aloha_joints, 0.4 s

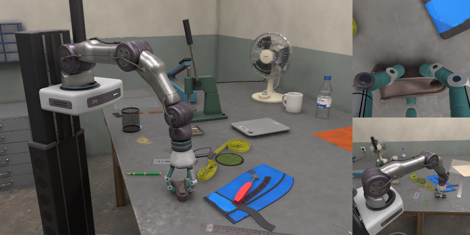R joints 11 78 63 34 75, 538 -93 877, 9 -2 -100, 6 -100 2, 35, tips 0 -17 121, 17 10 121, -31 18 123. Torso joints 773. Camera 911 -846 1386, -44 84 -32, 88 47 -1
[0.193, 1.356, 1.091, 0.599, 1.315, 0.29, 0.000, -0.017, 0.121, 0.017, 0.010, 0.121, -0.031, 0.018, 0.123, 0.773]

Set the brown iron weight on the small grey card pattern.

[0.192, 1.289, 1.171, 0.574, 1.308, 0.16, -0.001, -0.008, 0.117, 0.000, 0.007, 0.115, 0.001, 0.000, 0.109, 0.773]
